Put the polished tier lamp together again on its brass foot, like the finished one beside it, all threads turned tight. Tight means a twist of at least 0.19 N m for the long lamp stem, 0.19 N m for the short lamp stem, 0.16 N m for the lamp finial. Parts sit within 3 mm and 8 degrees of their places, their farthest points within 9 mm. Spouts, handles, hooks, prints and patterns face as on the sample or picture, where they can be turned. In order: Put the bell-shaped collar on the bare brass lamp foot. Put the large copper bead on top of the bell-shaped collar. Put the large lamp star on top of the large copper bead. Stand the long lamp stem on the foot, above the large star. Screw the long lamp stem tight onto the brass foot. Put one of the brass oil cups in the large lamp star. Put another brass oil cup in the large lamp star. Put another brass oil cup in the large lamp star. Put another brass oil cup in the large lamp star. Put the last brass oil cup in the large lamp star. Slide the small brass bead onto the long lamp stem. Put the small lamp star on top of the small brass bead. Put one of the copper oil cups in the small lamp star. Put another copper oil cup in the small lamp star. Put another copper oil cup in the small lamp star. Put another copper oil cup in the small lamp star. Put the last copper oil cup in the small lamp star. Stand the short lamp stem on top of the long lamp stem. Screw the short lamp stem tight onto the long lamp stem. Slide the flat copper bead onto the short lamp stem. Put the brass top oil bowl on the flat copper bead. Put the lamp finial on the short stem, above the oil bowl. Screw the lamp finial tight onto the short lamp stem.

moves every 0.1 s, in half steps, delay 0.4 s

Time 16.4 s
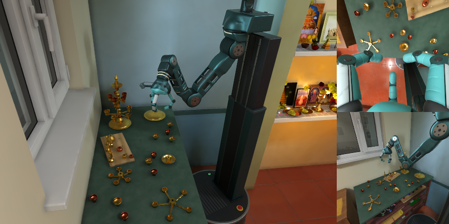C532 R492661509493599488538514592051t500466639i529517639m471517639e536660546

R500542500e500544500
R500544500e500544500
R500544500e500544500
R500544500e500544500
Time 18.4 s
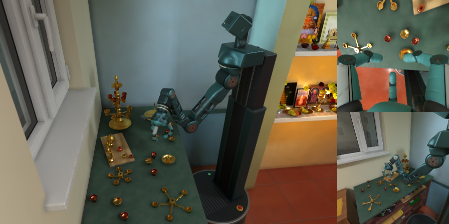C532 R492705509493599488538514592051t500466639i529517639m471517639e536705546

R500542500e500542500
R500540500e500540500
R500540500e500540500
R500540500e500540500
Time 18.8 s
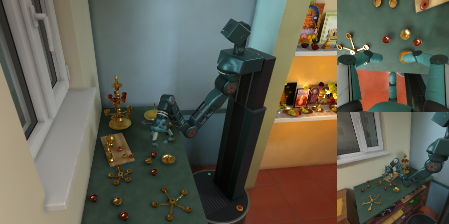C532 R492715509493599488538514592051t500466639i529517639m471517639e536714546

R500540500e500540500
R500540500e500540500
R500540500e500540500
R500536500e497538499
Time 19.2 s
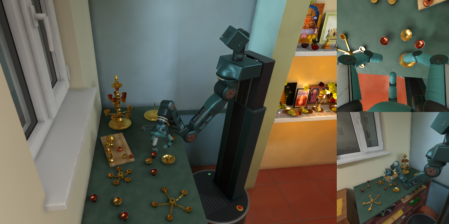C532 R492723509493599488538514592051t500466639i529517639m471517639e536723546

R500530500e492534497
R500522500e492528497
R500514500e497518499
Re500508500
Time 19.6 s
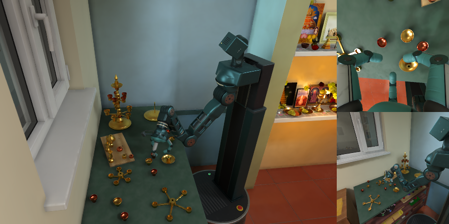C532 R492732509493599488538514592051t500466639i529517639m471517639e536731546

hold
R503502501
hold
R500502500
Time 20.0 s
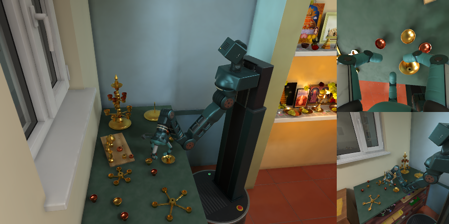C532 R492736509493599487538514591051t500466639i529517639m471517639e535737545

hold
R488502509500504500500
R476502520500510500500
R454500537498520501500
R434500551498528501500
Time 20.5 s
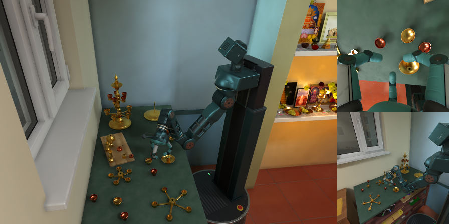C532 R492736509493599488538514592051t500466639i529517639m471517639e535737545

R417500562498534501500
R412500566498536501500
R411502569498536501500
R412502571499534503500
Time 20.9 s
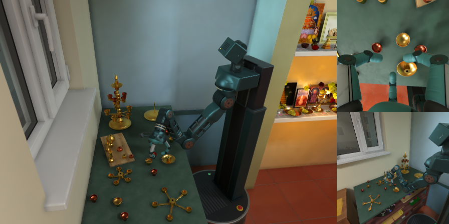C532 R487736513492599488544515588051t500466639i529517639m471517639e533737547

R412502571499532503500
R411502569499530503500
R411502569497530503500
R411502569497530503500
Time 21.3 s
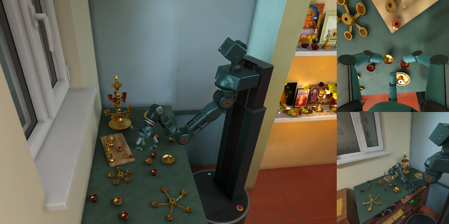C532 R469736526490599488565516574051t500466639i529517639m471517639e527733554

R411502569499528503500
R410502567500528504500
R410504567500528504500
R412506566499526503500
